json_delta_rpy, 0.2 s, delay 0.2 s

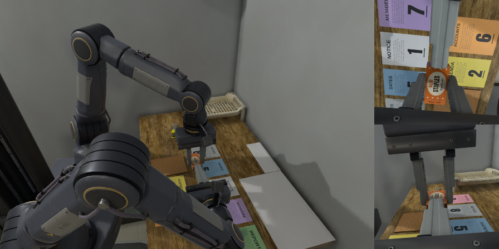R 447 -13 1075, -17 98 0, 98 17 0, 0. L 440 25 1077, 0 2 -100, -98 -18 0, 30. Base. Camera 406 -495 1572, 2 82 -57, 100 -4 -3

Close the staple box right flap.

{"right": {"position": {"x": 1.2, "y": -5.5, "z": -6.3}}, "left": {"grip": 0.26}}
